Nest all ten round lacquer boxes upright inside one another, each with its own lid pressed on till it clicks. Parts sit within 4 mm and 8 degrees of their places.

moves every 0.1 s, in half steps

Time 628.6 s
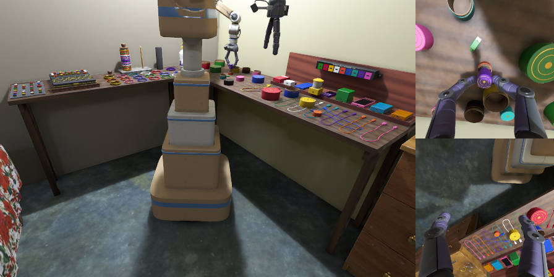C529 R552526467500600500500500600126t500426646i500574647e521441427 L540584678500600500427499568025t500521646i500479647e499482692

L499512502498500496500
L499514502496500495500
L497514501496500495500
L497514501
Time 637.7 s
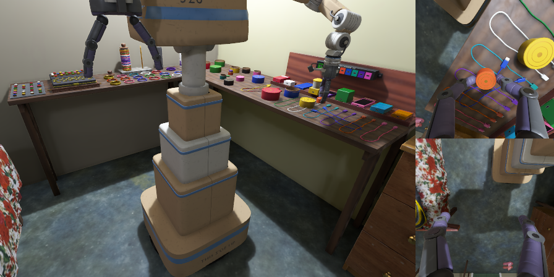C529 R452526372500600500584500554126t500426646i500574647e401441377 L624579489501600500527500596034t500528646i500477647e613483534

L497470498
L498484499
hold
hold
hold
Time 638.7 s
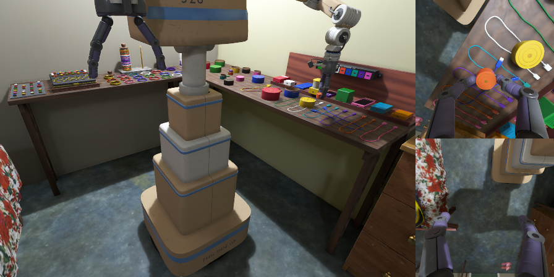C529 R455527373500600500583500556126t500426646i500574647e403441377 L624576494501600500525500597034t500528646i500477647e613481539

B489515533
L500500504499500502500 B485519542
B482522549
B479525557
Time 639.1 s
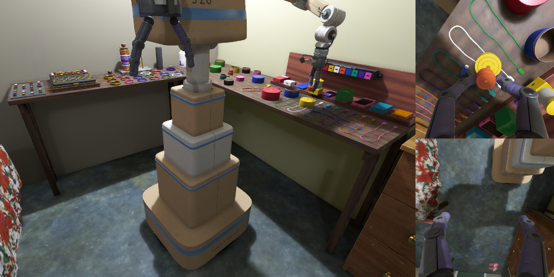C529 R474526382500600500574500567126t500426646i500574647e420441377 L624576525500600500511500599034t500528646i500477647e608481565

B477527563
B474531570
B472532573
L499498502 B471534577
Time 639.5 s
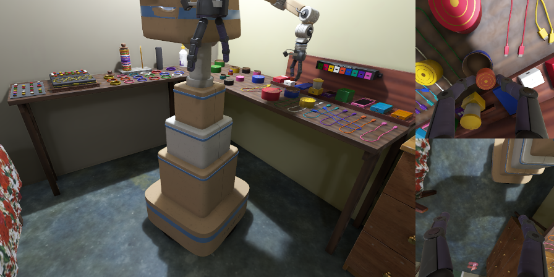C529 R501526400500600500558500582126t500426646i500574647e448441384 L616576572500600500489500599034t500528646i500477647e592481606

B471534578
B470534580
B470534579
B471533576
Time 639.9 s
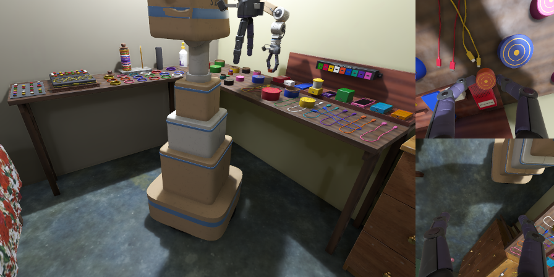C529 R524526426500600500537500593126t500426646i500574647e477441398 L595576621500600500466500594034t500528646i500477647e563481648

B472532574
B473531572
B476528564
B478526559
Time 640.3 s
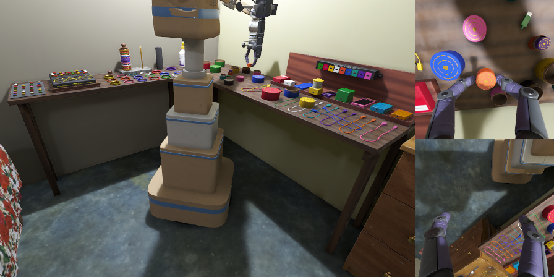C529 R539526453500600500516500599126t500426646i500574647e499441416 L568576659500600500447500585034t500528646i500477647e531481679

B481523552
B485519543
B488516535
B491511525
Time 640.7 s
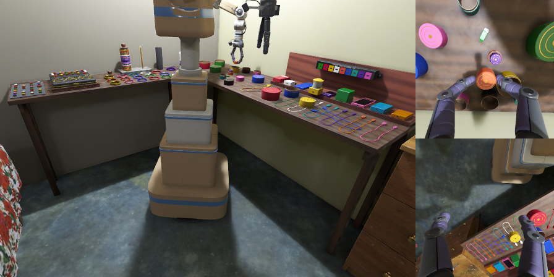C529 R546526470500600500504500600126t500426646i500574647e512441430 L548576678500600500437501578034t500528646i500477647e506481694

B494507516
hold
hold
hold
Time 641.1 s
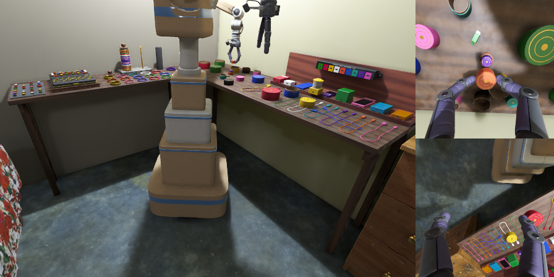C529 R546526473500600500502500600126t500426646i500574647e514441433 L545576680500600500435500576034t500528646i500477647e501482697

hold
hold
hold
hold
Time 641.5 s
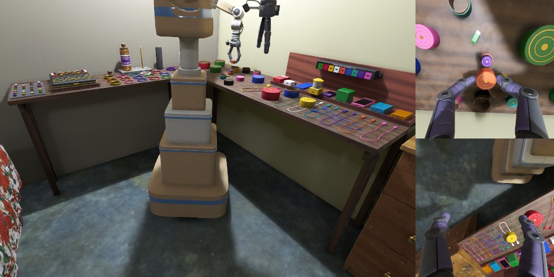C529 R546526473500600500502500600126t500426646i500574647e514441433 L545576680500600500435500576034t500528646i500477647e501481697

L499496497
hold
hold
hold
L495508497
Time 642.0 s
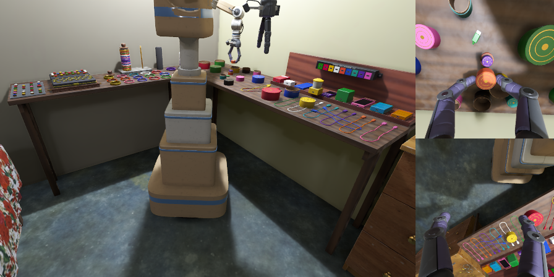C529 R546526473500600500502500600126t500426646i500574647e514441433 L545576680500600500435500576034t500528646i500477647e501481697

L493518496
L489522495502500501500
L488522493
L485522491503500502500
